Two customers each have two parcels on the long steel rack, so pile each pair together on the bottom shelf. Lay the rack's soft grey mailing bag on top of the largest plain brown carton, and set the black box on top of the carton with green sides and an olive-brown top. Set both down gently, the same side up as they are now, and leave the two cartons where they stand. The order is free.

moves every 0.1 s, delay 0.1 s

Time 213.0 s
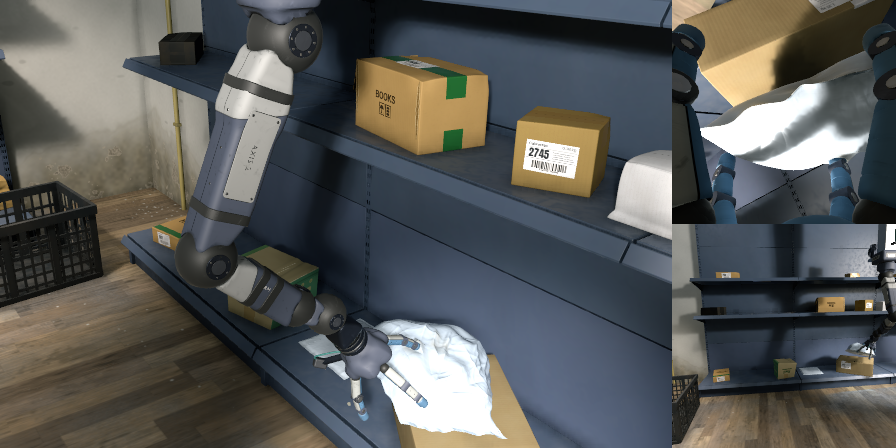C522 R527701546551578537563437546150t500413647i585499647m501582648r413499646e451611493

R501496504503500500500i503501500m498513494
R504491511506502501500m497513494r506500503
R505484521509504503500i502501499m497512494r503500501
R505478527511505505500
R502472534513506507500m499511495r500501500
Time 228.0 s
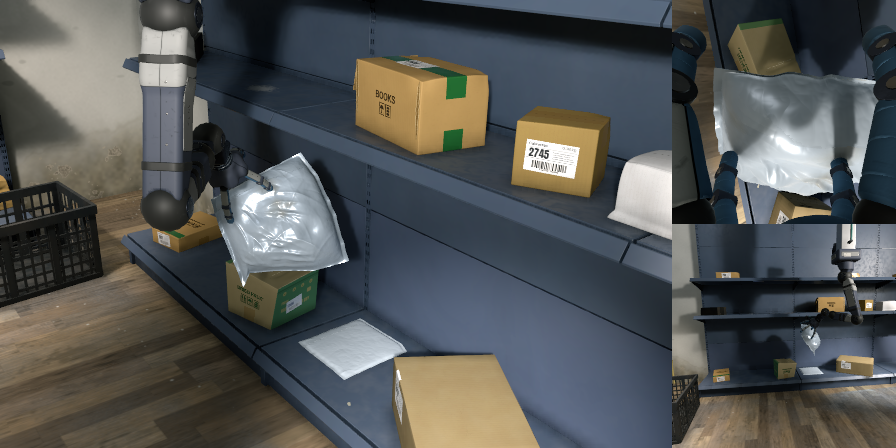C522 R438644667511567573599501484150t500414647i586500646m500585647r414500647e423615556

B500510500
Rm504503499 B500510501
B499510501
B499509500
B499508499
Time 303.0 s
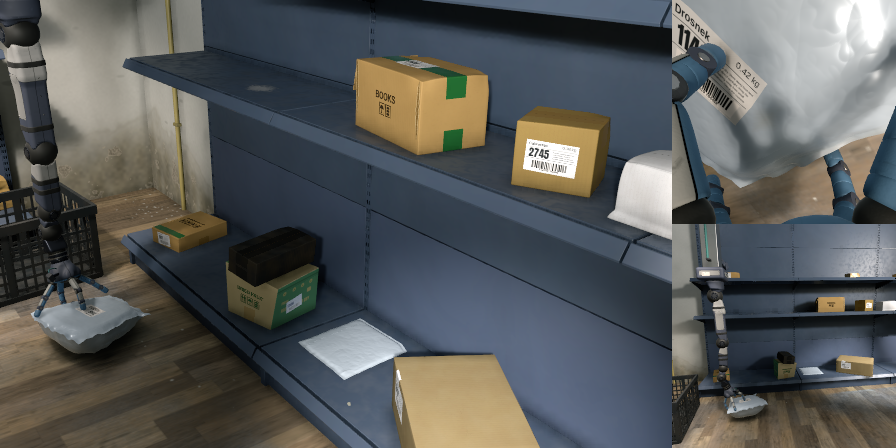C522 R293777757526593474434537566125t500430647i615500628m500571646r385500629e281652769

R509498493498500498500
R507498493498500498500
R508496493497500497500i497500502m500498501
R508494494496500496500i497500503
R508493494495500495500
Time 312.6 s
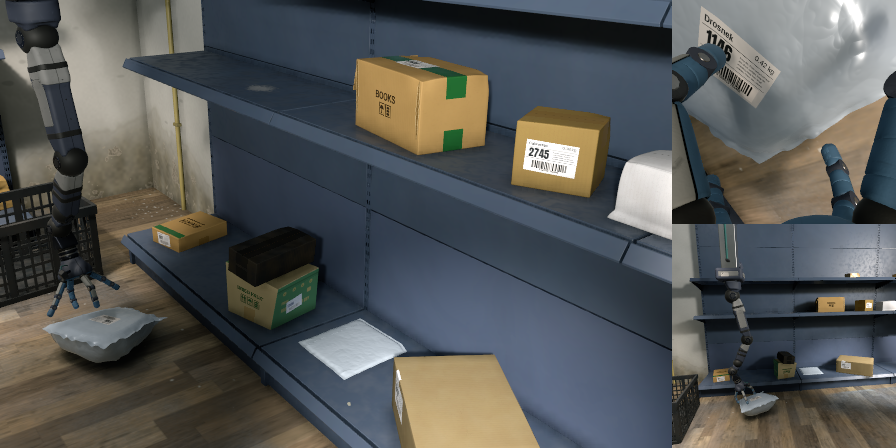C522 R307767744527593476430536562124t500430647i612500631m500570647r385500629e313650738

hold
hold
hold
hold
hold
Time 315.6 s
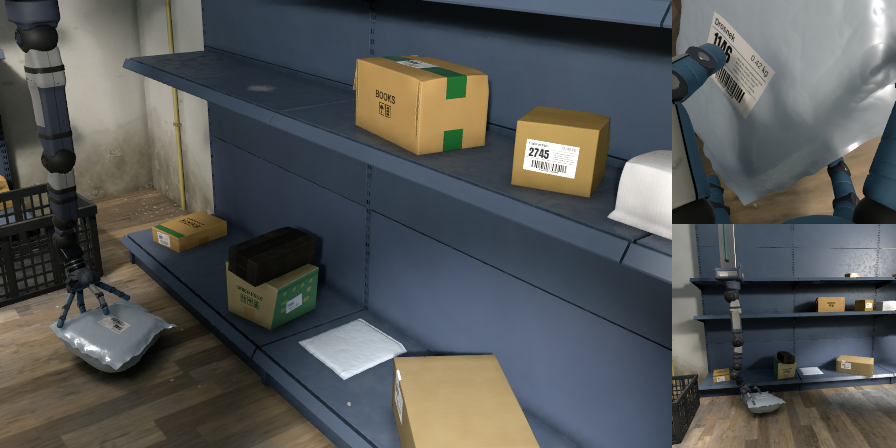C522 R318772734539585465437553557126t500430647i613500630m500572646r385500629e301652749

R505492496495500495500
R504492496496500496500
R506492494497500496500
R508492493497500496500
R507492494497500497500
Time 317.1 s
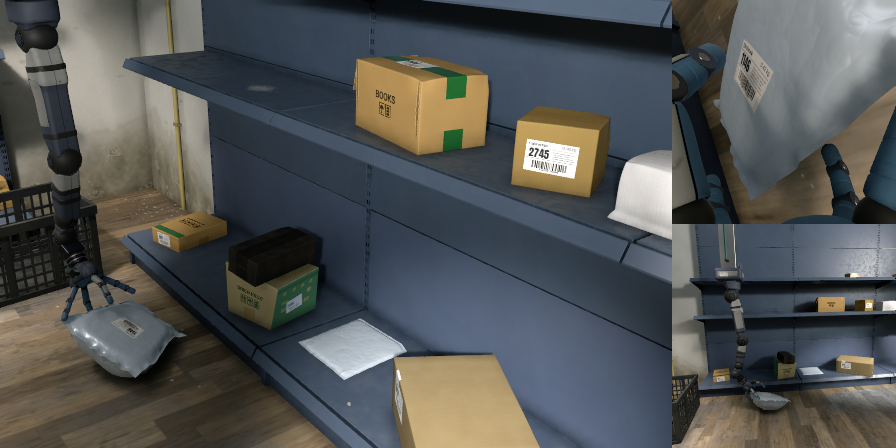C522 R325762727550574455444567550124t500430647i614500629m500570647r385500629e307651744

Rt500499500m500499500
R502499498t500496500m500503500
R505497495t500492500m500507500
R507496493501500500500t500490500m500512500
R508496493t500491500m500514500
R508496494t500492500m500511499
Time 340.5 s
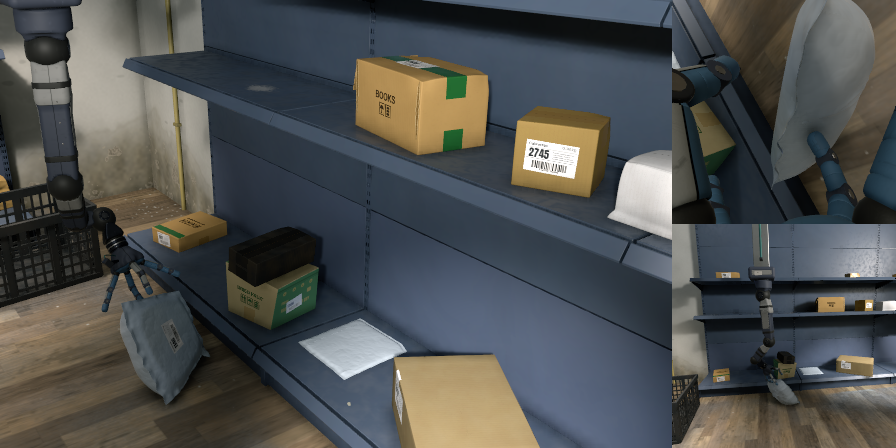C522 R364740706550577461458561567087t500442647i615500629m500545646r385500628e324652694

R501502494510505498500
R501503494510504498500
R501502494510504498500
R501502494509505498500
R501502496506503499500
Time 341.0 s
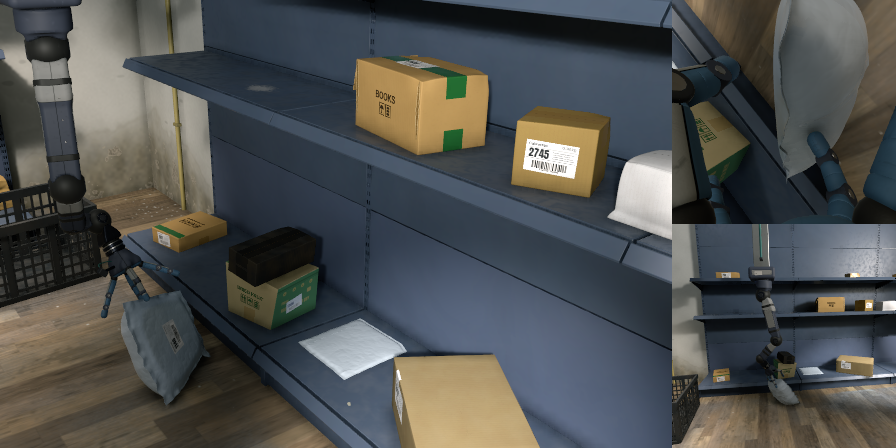C522 R364741704550581471468548581087t500442647i615500629m500545646r385500628e330650681

R500501499
R500500500500500500500
hold
hold
Rt500488500i499500500
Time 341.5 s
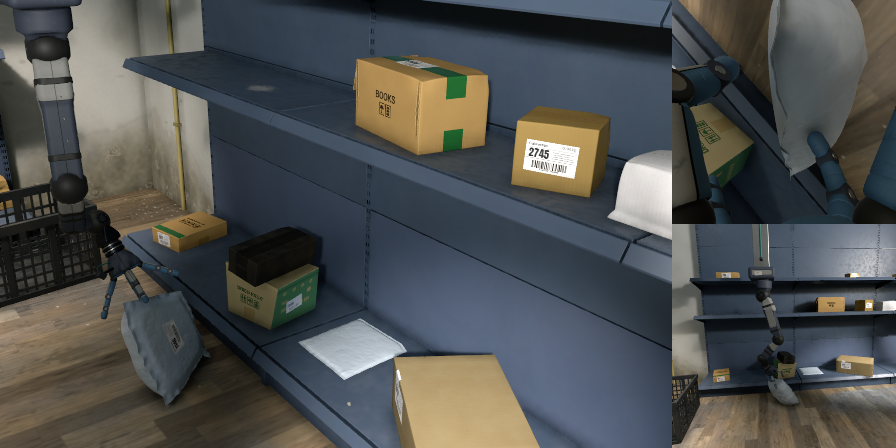C522 R364742704550582474470546584087t500442647i615500629m500545646r385500628e333648679

Ri489500509
Rt500489500i483500512
Rt500491500i482500512
Rt500492500i484500509
Rt500492500i487500506
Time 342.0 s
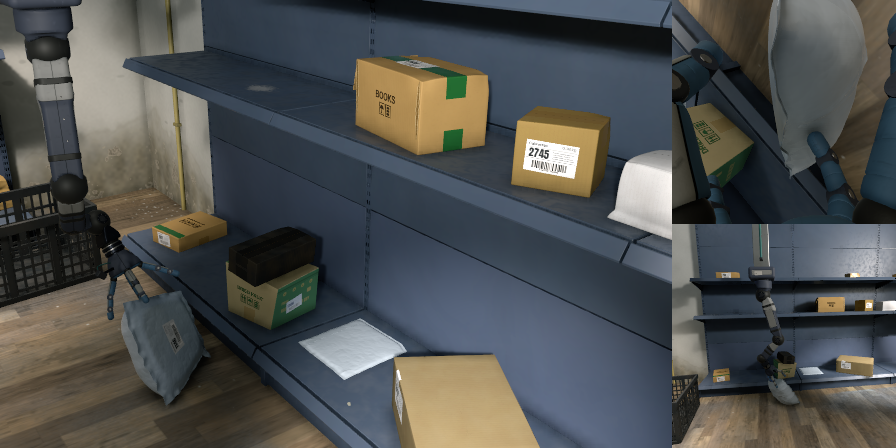C522 R364742704550582474469546584103t500425647i598500641m500545646r385500628e332648679

Rt500493500i489500504
Ri491500503
Ri492500502
Ri492500501
Ri493500501
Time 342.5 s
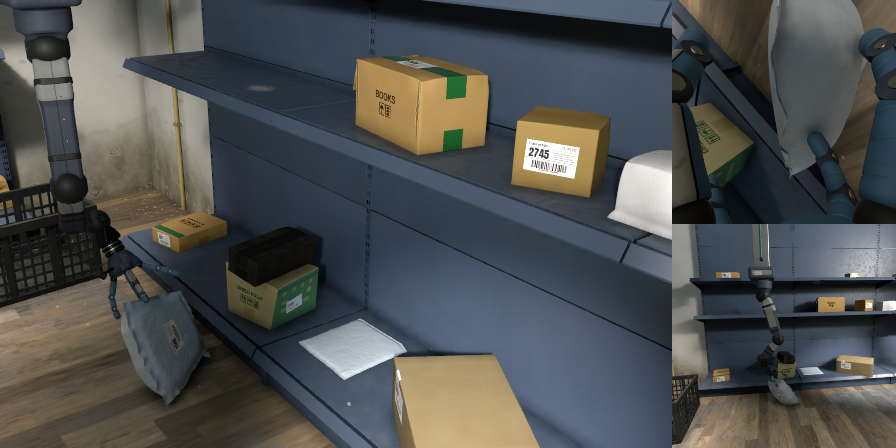C522 R364742704550582474469546584111t500417647i582500647m500545646r385500628e332648679

Ri493500501
Rt500501500i493500500
Ri493500500
Ri493500500
Ri493500500
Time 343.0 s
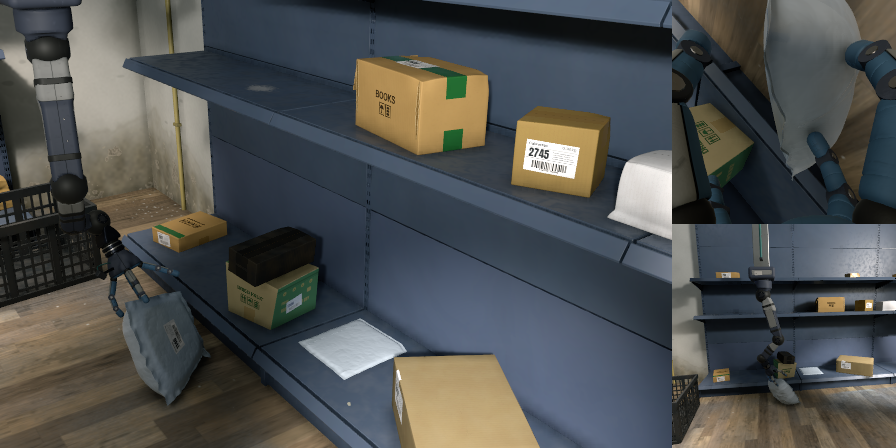C522 R364742704550582473469546584111t500418647i572500647m500545646r385500628e332648679

Ri493500500
hold
R502500498500500500500
R505499497501500501500t500502500i498500500
R506497496502500502500
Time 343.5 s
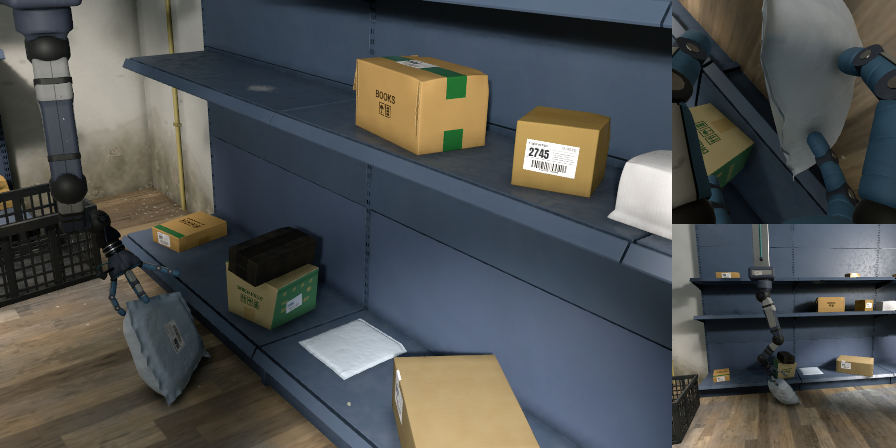C522 R365742703550582474469545584110t500418647i566500647m500545646r385500628e332648678

R506497496502500503500
R507498496502499503500
R507497497502499502500
R507497496502500502500
R507497496502500502500
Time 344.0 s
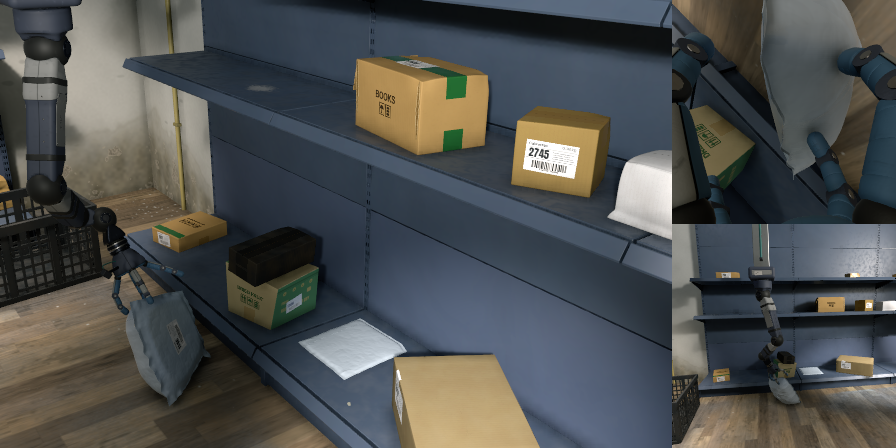C522 R367740702545586477466540585108t500420647i566500647m500545646r385500628e321647673

R506498497
R507498497501500501500
R508497496502500502500
R507497496502500502500
R506498496502500502500
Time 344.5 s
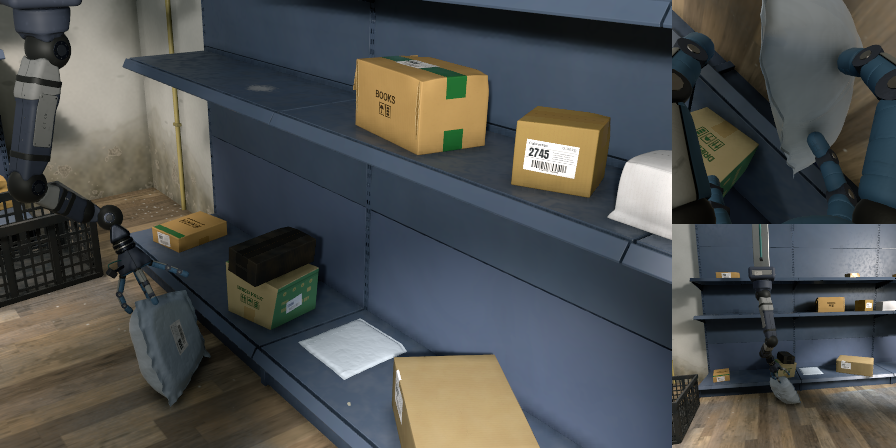C522 R371739700542589480465536586108t500420647i566500647m500545646r385500628e307647677

R508498497502499502500
R508497497502500502500
R507497497501500502500
R507497497501500503500
R508497497501500503500
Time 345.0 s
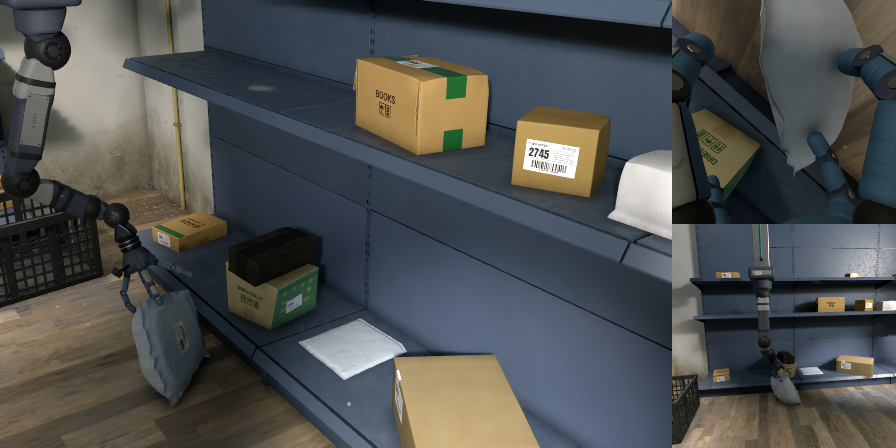C522 R374737698537591483462532587109t500420647i566500647m500545646r385500628e299648686

R508498498501500502500
R507498498501500502500
R505498498501500502500
hold
hold
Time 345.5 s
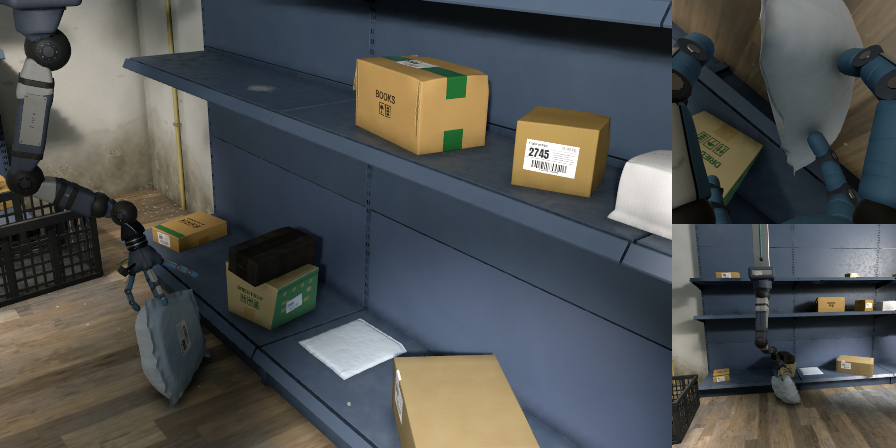C522 R377736698533593485461528588108t500420647i566500647m501545646r385500628e299649693

hold
Rm499504500
Rm499519500
Rm500519500
Rm500519499
Rm500519497
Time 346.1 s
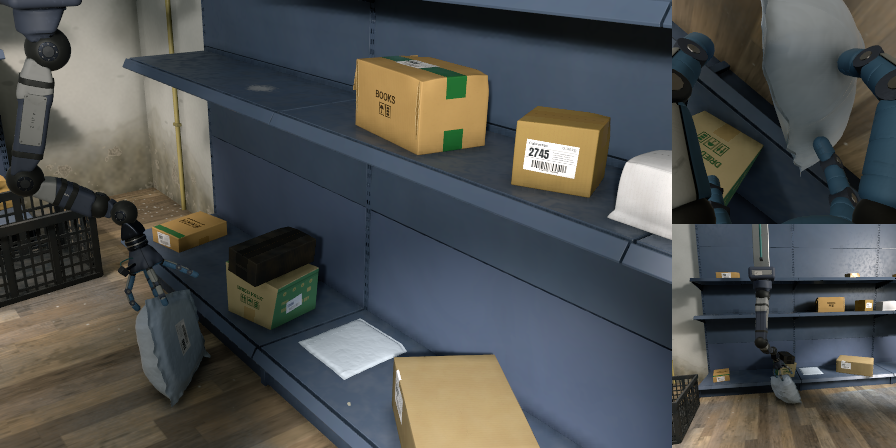C522 R377736698533593485461528588122t500420647i566501647m500559647r385500628e299649693

Rm500517497
Rm500513498
Rm500509499
Rm500507499
Rm500507499
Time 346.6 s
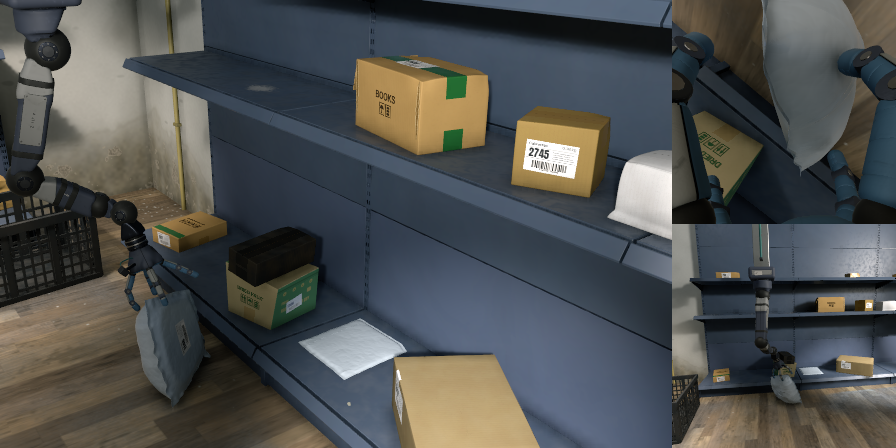C522 R377736698533593485461528588145t500420647i566501647m500581644r385500628e299649693

Rm500507499
Rm500507499
Rm500507498
R500500500499499500500m500507498
R500501502496497501500m500507497
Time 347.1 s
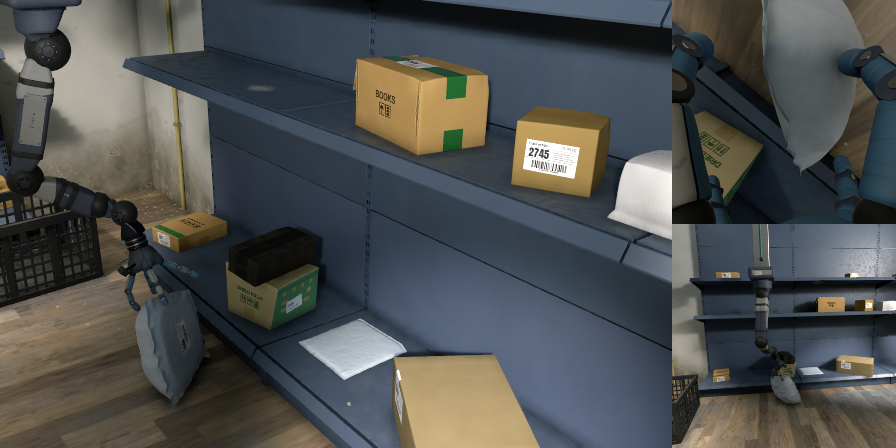C522 R377736698533593485461528588150t500420647i566501647m500592642r385500628e299649693

R500503504493495502500m500506497
R500504505491494502500
R500505505490494502500m500502499
R499505504490493503500
R498505504491493503500
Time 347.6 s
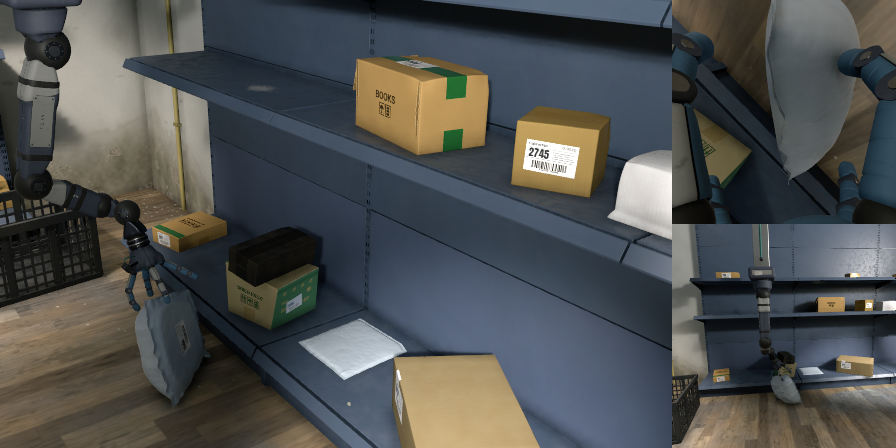C522 R377738699533591476453538580150t500420647i566501647m500600639r385500628e307650689

R499505504491494503500
R499505504490495503500
R500505503490497503500
R501506502490499503500
R501506501489501503500
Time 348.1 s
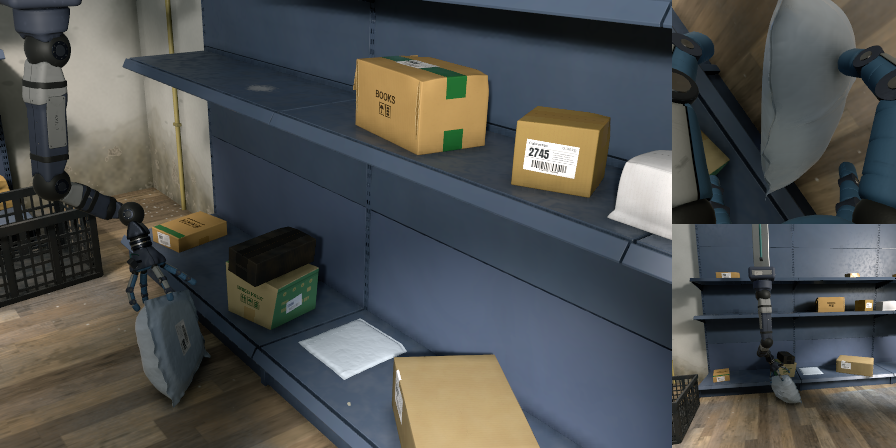C522 R376740701531587463443548567150t500420647i566501647m500600639r385500628e317652694

R502506500489502503500
R502506500489502503500
R502506499489502503500
R502506500489502503500
R502505500490502503500
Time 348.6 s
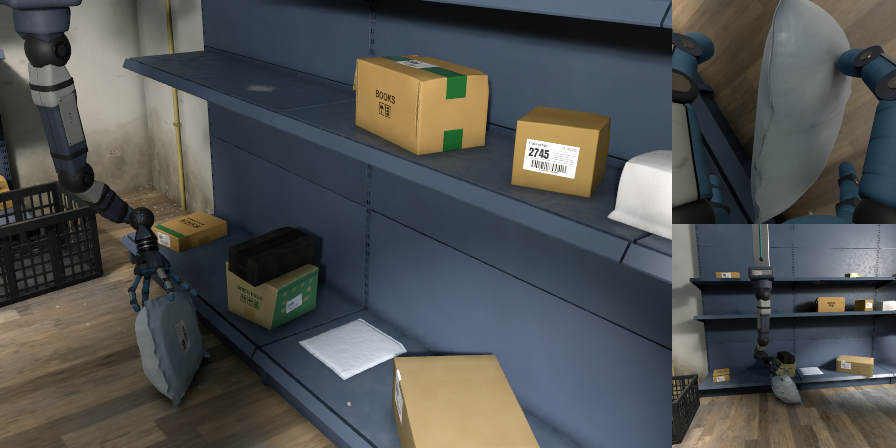C522 R376744700525579444442558557150t500420647i566501647m500600639r385500628e327652711

R501503499494501502500
hold
R499500497
hold
R501500501
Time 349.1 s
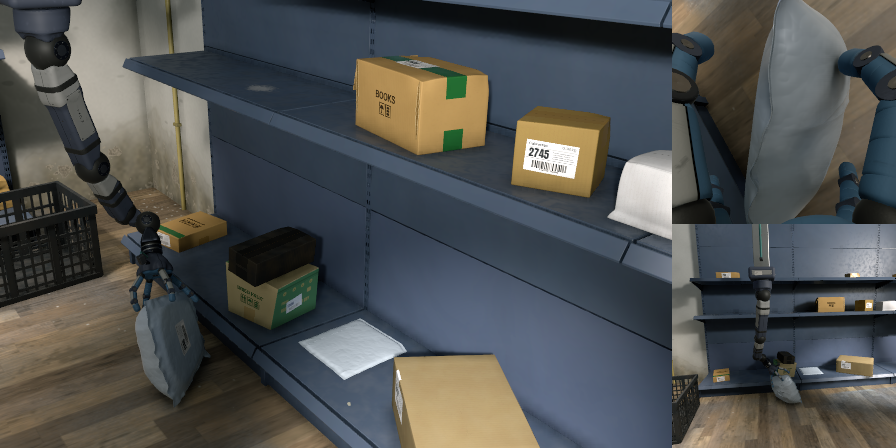C522 R376745700522574436442562552150t500420647i566501647m500600639r385500628e334649722

hold
hold
Rm500493504
Rm500486507
Rm500484507
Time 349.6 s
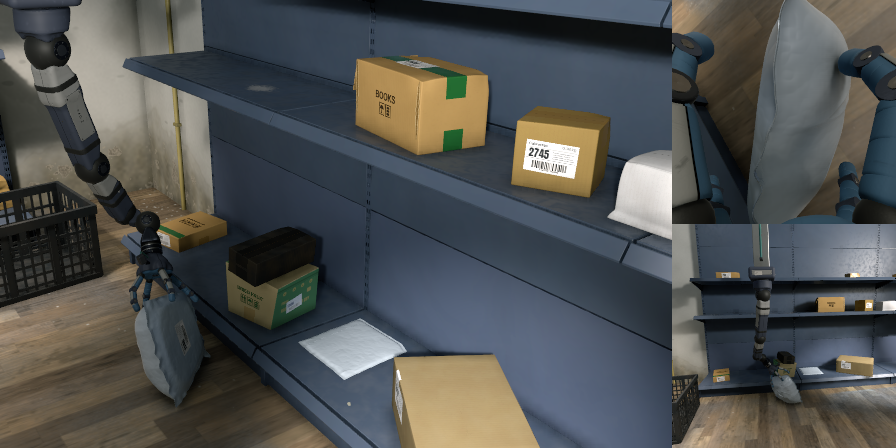C522 R376745700522574436442562552150t500420647i566501647m500599640r385500628e334649722

Rm500488505
Rm500490503
Rm500492502
Rm500493501
Rm500493501
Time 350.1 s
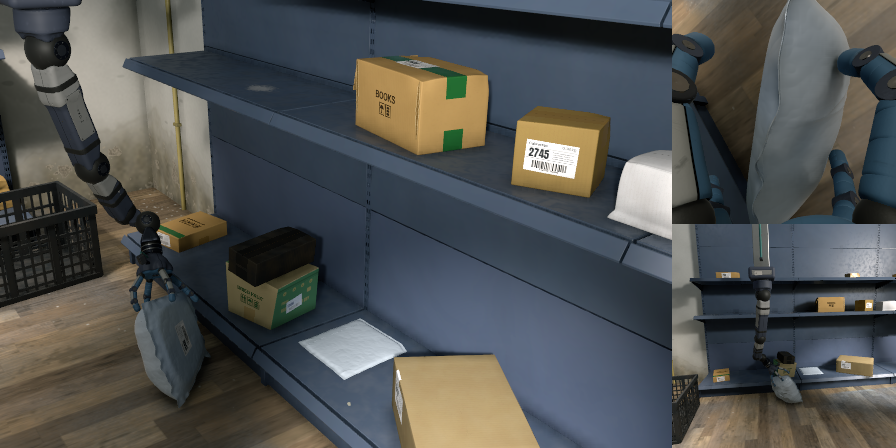C522 R376745700522574437441562552146t500420647i566500647m500582647r385500628e334649722

Rm500493501
Rm499492501
Rm499493500
Rm500493500
Rm500493500
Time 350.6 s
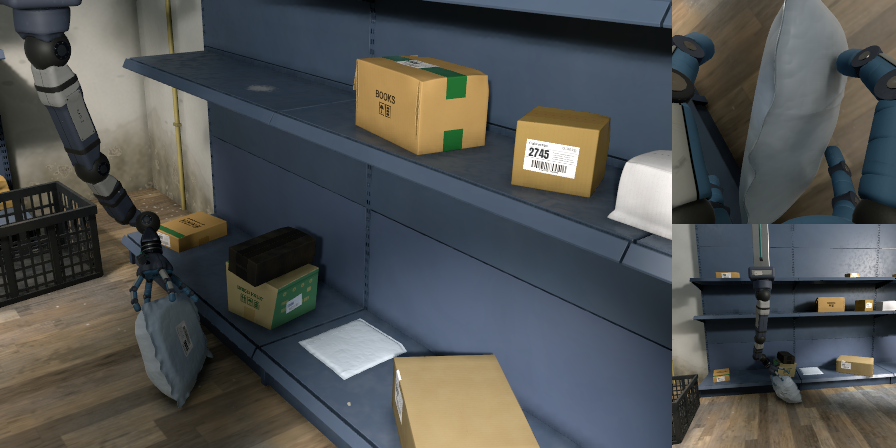C522 R376745700522574437441562552138t500420647i565500647m500575647r385500628e334649722

Rm500492500
Rm500493500
Rm500494500
hold
hold
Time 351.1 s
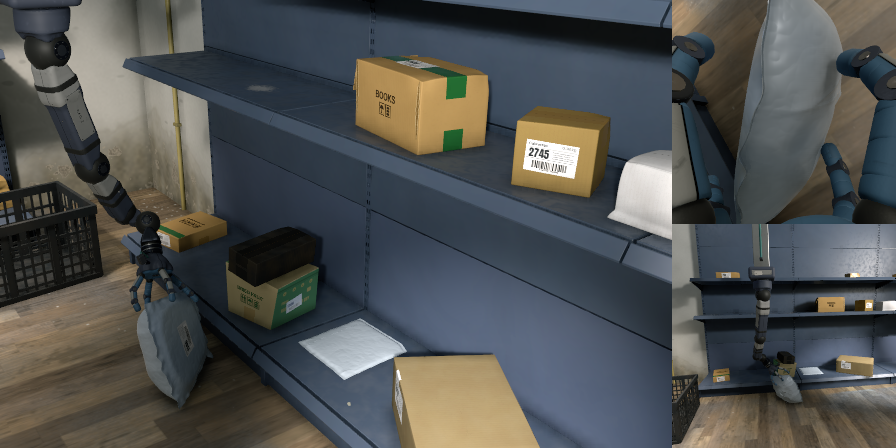C522 R376745700522574437442562552131t500420647i565500647m500568646r385500628e334649722

hold
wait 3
Rt500483494i509500500r504500503
Rt500480492r513500510
Ri509500500r513500510
Rt500493496i507500500r512500508
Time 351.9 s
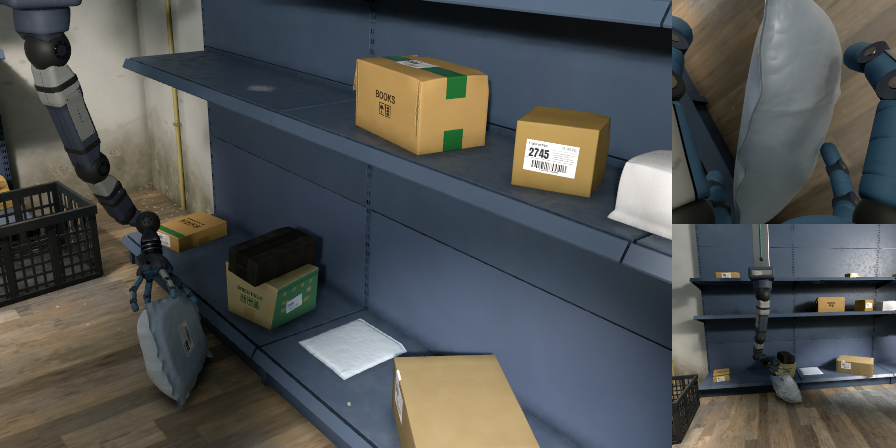C522 R376745700522574437442562552147t500404641i573500647m500567646r392500634e334649722

hold
Rr504500502
hold
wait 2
R500501497502503498500
R498501495505505497500
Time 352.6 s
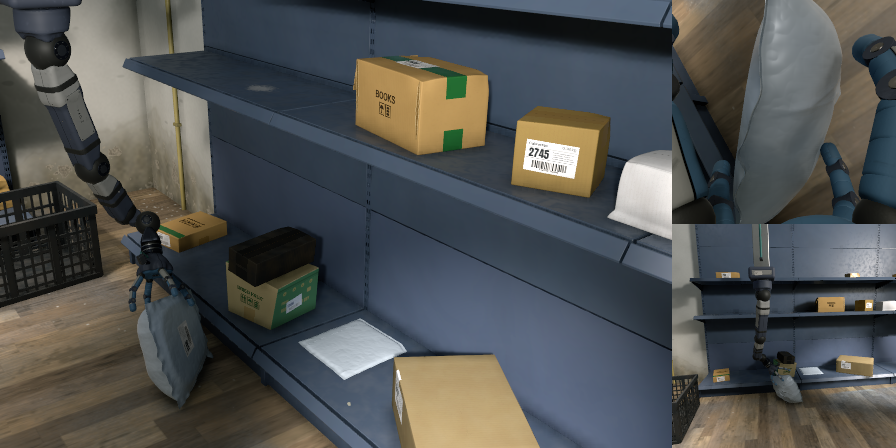C522 R376745700522574437442562552150t500400639i578500647m500567646r401500640e334649722

R497501493506505497500
R497502493507505496500
R499503495507504497500
R500503495507503498500
R501504495508501499500
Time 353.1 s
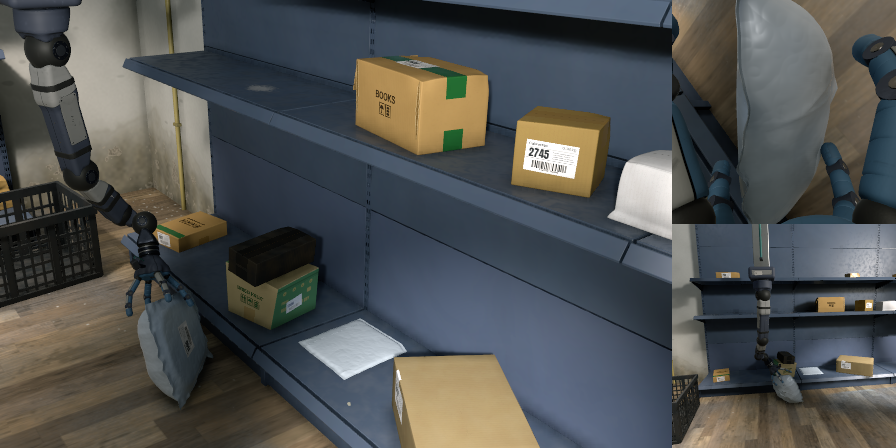C522 R375746698521580444450558564150t500400639i578500647m501567646r401500640e328652711

R501505495509500500500
R501505494509499500500
R502505495509499500500
R502505495509499500500
R502504496509499500500
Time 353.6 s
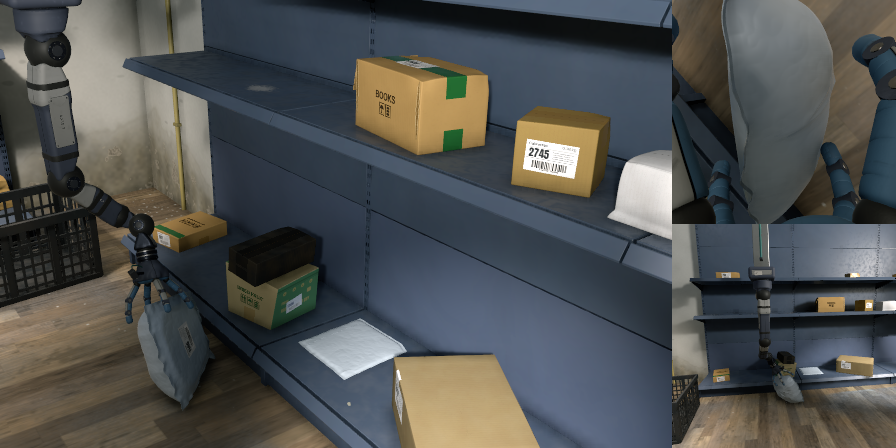C522 R375749695520588457451547573150t500400639i578500647m501567646r401500640e321652701

hold
hold
hold
hold
hold
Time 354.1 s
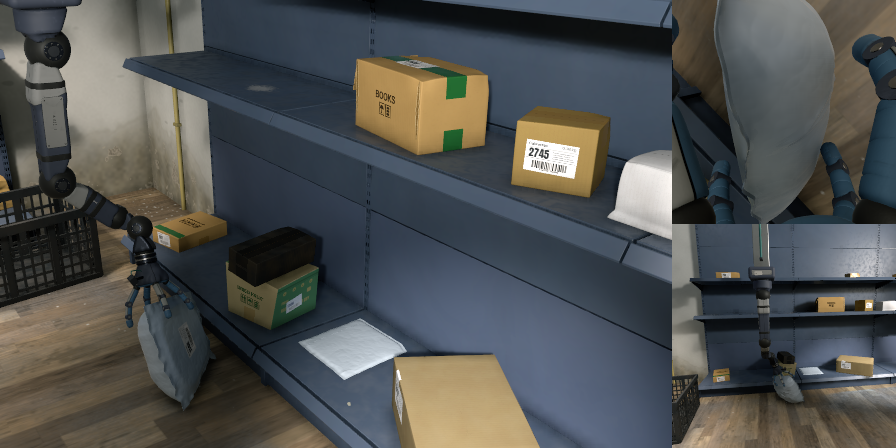C522 R376750695520591465450541576150t500400639i578500647m501567646r401500640e318652699

hold
hold
Rt500517508i493500500m499488500r508500504
Rt500519509i480500503m499484500r512500505
Rt500517507i480500503r516500507
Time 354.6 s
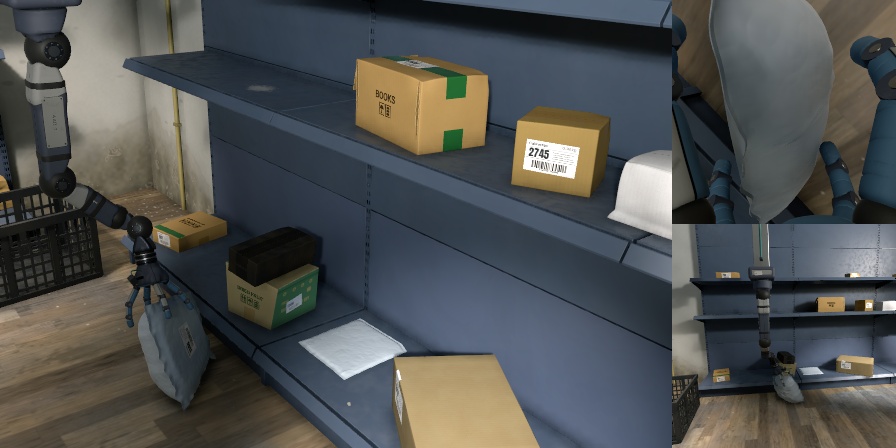C522 R376750695520591464450541576138t500408643i574500647m501563646r405500642e318652699

Rt500511503i480500502r514500505
Rt500508501i485500500r512500503
Rt500508501i489500499r509500502
Rt500509501i491499498r509501501
Rt500511500i492499498r509501501
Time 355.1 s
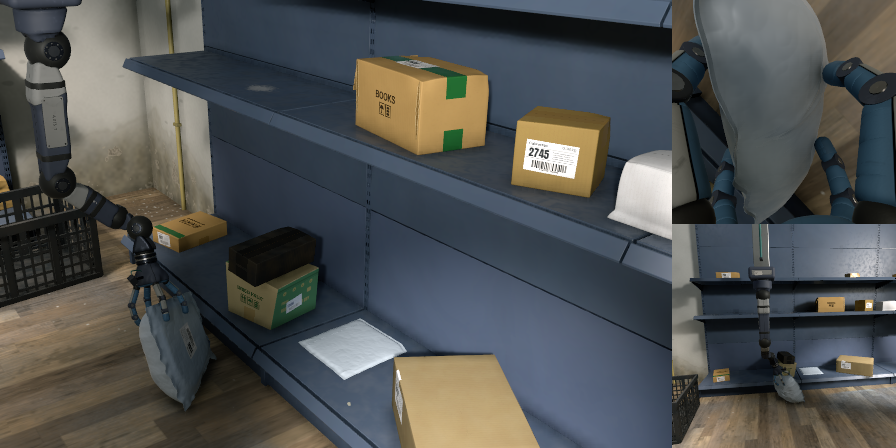C522 R376750695520591464450541576116t500424648i552501649m501556647r421499647e318652699

Rt500512500i492499498r509501501
Rt500514499r509501501
Rt500514499r509501500
Rr509501500
Rt500510500r509501500
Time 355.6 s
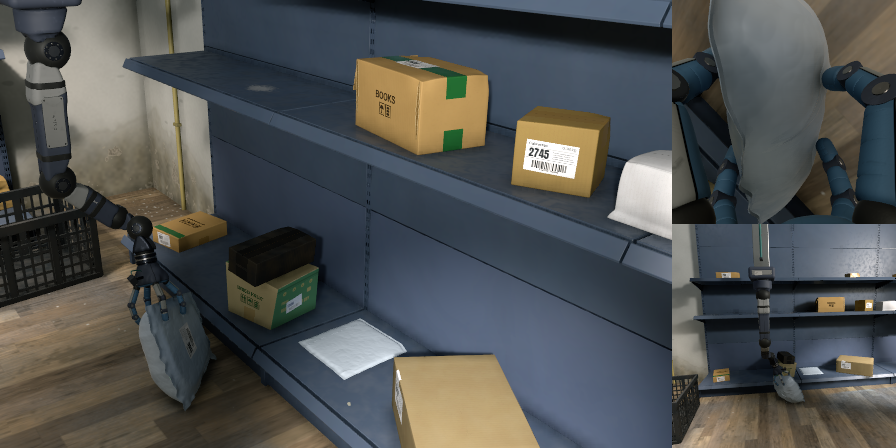C522 R376750695520591464450541576107t500435647i550504648m501558647r429499648e318652699

Rr509501500
Rr509501500
Rr509501499
hold
Rr508501500
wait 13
R500494499
R499488498
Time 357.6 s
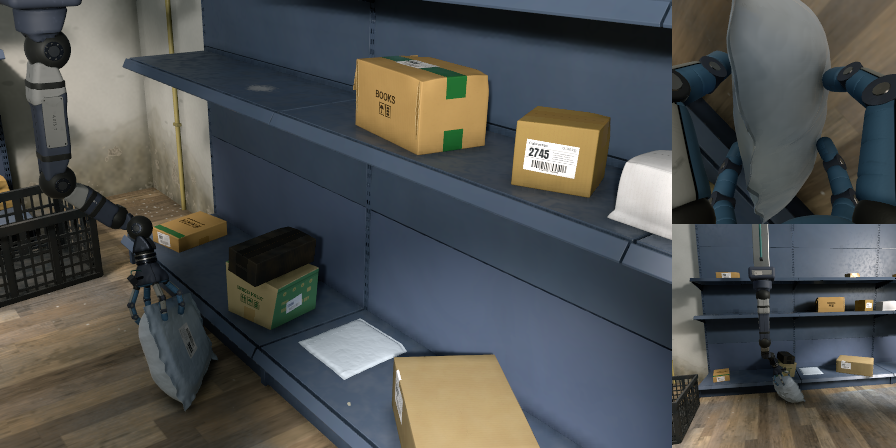C522 R375750695520591464450541576105t500437647i550504648m502557646r434499646e318652699

R497486497
R497485498
R497484498
R496482497
R494478495500500500500
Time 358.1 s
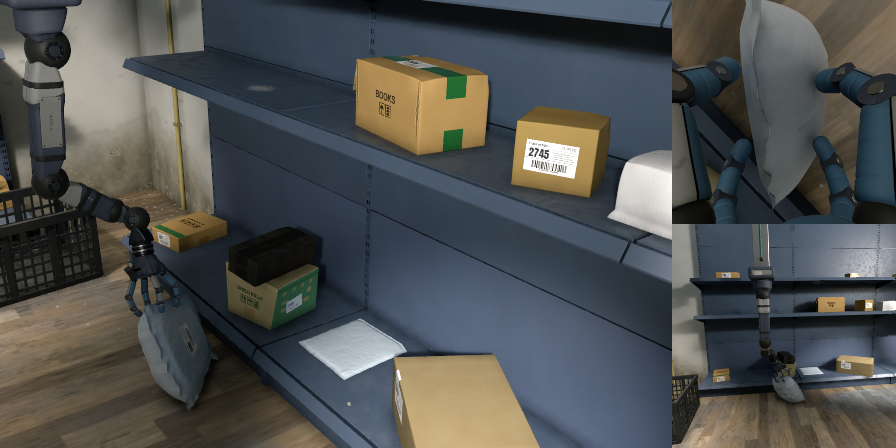C522 R374742694520591465450541576094t500443647i545501647m500553646r441500647e314652695

R492475493
R492474493
R493475494
R495485497
hold
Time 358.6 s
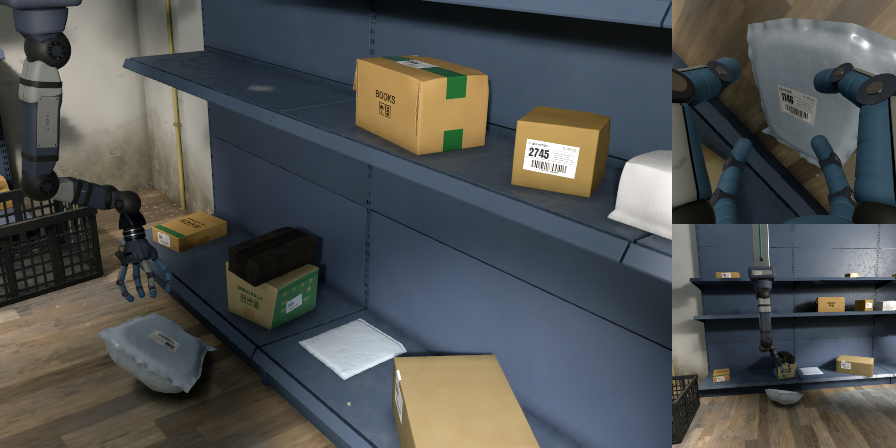C522 R370729691521591465450540576092t500443647i544500647m500551646r441500647e310651690

hold
hold
R501500499500500500500
hold
hold
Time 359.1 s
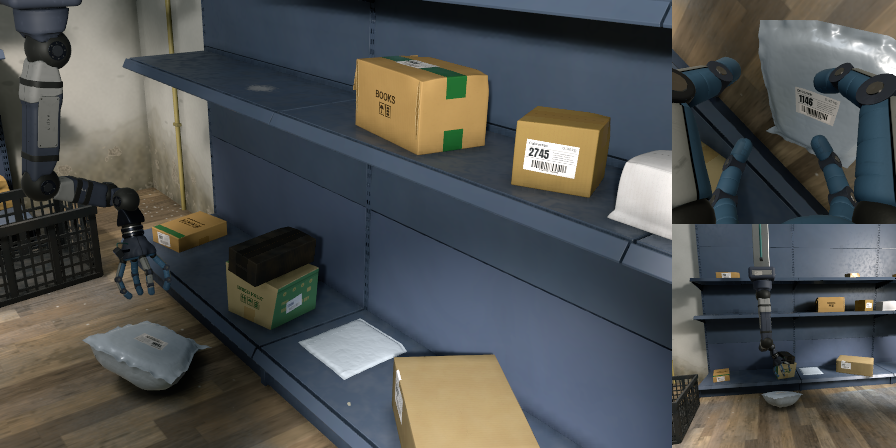C522 R370728690520591465450541576092t500443647i544500647m500551646r441500647e310651689

hold
R500500501
hold
hold
hold
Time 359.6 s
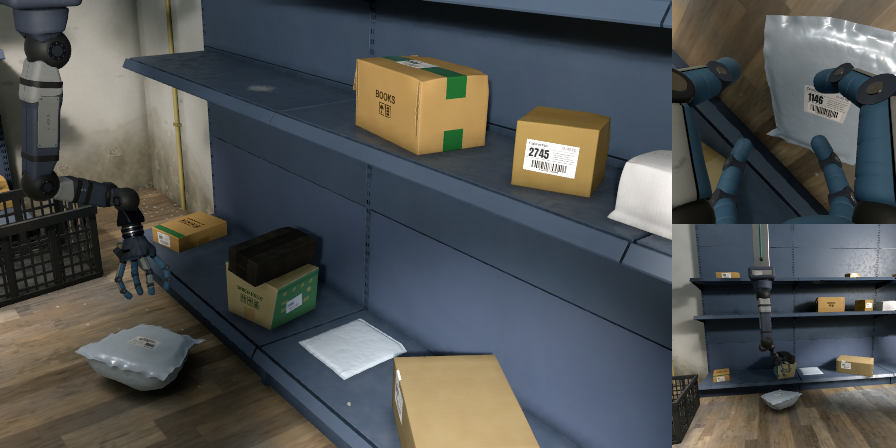C522 R370728690520591465450541576092t500443647i544500647m500551646r441500647e310651689

hold
hold
hold
hold
hold
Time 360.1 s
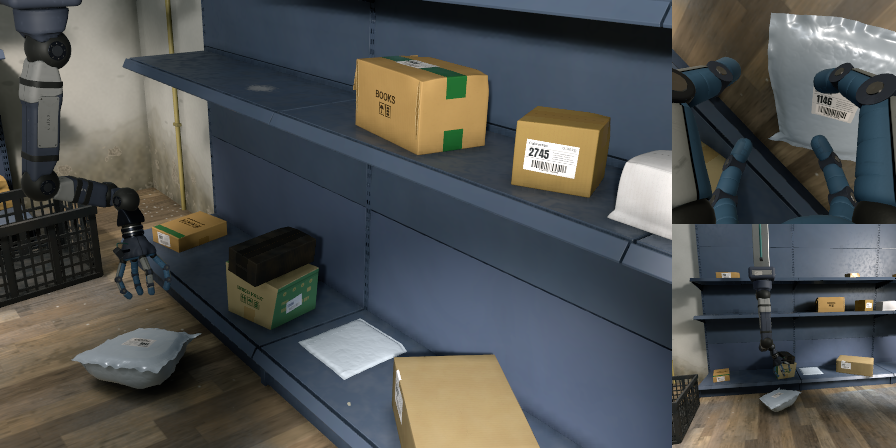C522 R370728690520591465450540576092t500443647i544500647m500551646r441500647e310651689

hold
hold
hold
hold
hold
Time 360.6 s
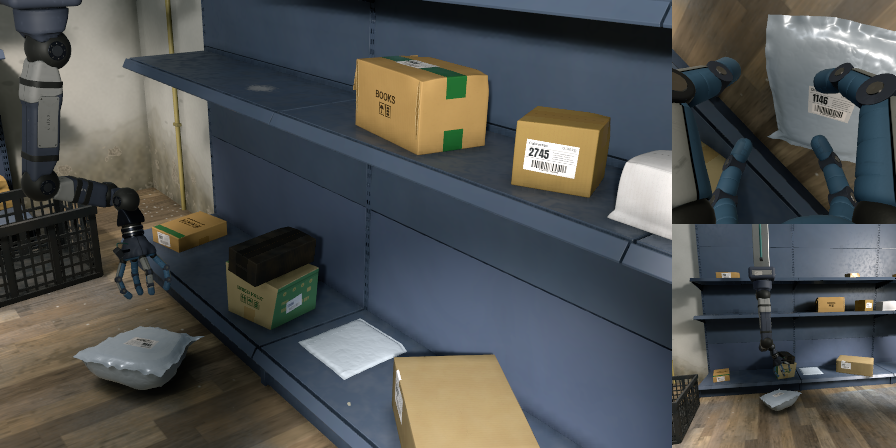C522 R370728690520591465450540576092t500443647i544500647m500551646r441500647e310651689

hold
hold
hold
hold
hold
